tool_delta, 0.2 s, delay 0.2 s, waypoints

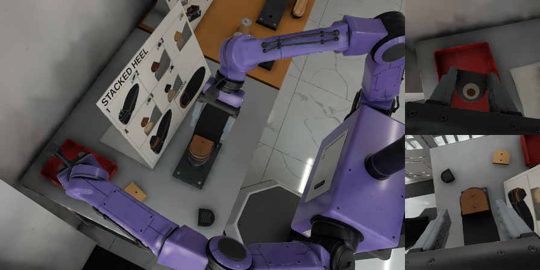R 109 721 368, -21 86 -47, -91 0 41, 76. L -250 851 298, -41 77 48, 76 -1 65, 49. Base. Camera 940, 11 90 43, 99 -13 0

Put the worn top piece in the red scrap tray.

R500500500500501501500 L502496505502501499490 B501500500
